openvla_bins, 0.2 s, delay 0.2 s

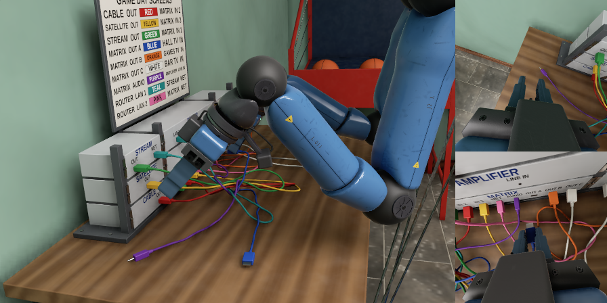R 20 -14 1280, -44 81 39, 27 -29 92, 19. L -92 54 745, -63 70 32, 14 -30 94, 24. Base. Camera 446, -6 -95 -30

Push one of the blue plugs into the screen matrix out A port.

115 135 136 128 128 128 0 128 128 128 128 128 128 65 128 128 128
